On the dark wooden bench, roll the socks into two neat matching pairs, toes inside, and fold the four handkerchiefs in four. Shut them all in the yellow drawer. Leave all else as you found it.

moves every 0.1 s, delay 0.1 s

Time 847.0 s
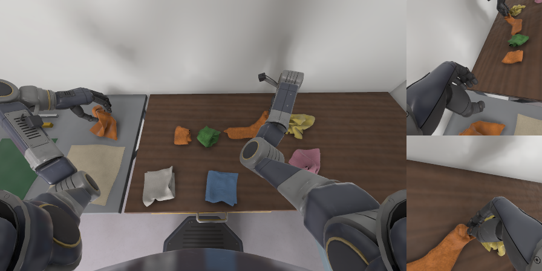C558 R583652380486597481559523577000t516541625i522551626m508551625r487547622l472549609e542606298 L408617348519597515424525440040t515481625i521426626m504425625r488425622l472423609e414615277 E500557

R503505505500499501500
R503504504500499500500
R502504503500499500500
R502504503500499500500
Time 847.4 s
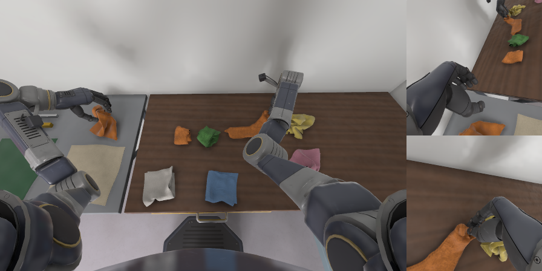C558 R583654382486597481558524578000t516541625i522551626m508551625r487547622l472549609e544604300 L408617348519597515424525440040t515481625i521426626m504425625r488425622l472423609e414615277 E500557

R502503504500499500500
R502503503
R502503503500499500500
R502503503
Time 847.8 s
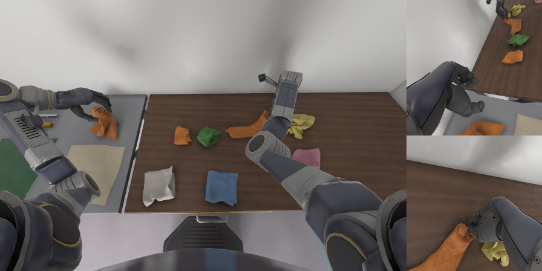C558 R584656384486597480557524579000t516541625i522551626m508551625r487547622l472549609e546603301 L408617348519597515424525440040t515481625i521426626m504425625r488425622l472423609e414615277 E500557

R502503502500499501500
hold
R500500499500500500500
R500499499
